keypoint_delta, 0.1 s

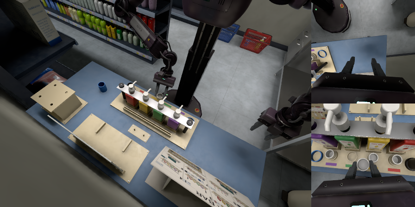R 55 646 469, -19 87 -46, -93 0 38, 37. L 461 534 209, 0 100 0, 73 0 -68, 51. Base. Camera 719, 4 84 54, 100 -4 0

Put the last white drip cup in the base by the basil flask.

R521507464496499503513500493 L500500500 B500500500
